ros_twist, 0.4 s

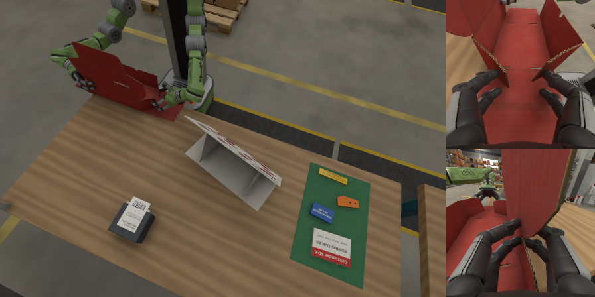R 666 -98 889, 29 95 -11, 96 -28 10, 0, tips 18 -5 145, 18 7 146, -18 8 143, -18 -6 146. L 591 213 839, 0 -83 -56, -100 0 0, 70, tips 19 43 147, 18 -43 147, -18 -42 146, -18 43 146. Base. Camera 1162 740 1716, -43 -12 -89, -36 93 4

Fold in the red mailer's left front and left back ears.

right_twist: {linear: {x: 0.000, y: 0.000, z: 0.000}, angular: {x: 0.00, y: 0.00, z: 0.00}}
right_gripper: {position: 0.000}
right_thumb: {thumb_x: 0.000, thumb_y: 0.000, thumb_z: 0.000}
right_index: {index_x: 0.000, index_y: 0.000, index_z: 0.000}
right_middle: {middle_x: 0.000, middle_y: 0.000, middle_z: 0.000}
right_ring: {ring_x: 0.000, ring_y: 0.003, ring_z: -0.004}
left_twist: {linear: {x: -0.002, y: -0.005, z: 0.002}, angular: {x: 0.00, y: 0.00, z: 0.00}}
left_gripper: {position: 0.071}
left_thumb: {thumb_x: 0.000, thumb_y: 0.000, thumb_z: 0.000}
left_index: {index_x: 0.000, index_y: 0.000, index_z: 0.000}
left_middle: {middle_x: 0.000, middle_y: 0.000, middle_z: 0.000}
left_ring: {ring_x: 0.000, ring_y: 0.000, ring_z: 0.000}
cmd_vel: {linear: {x: 0.000, y: 0.000}, angular: {z: 0.000}}
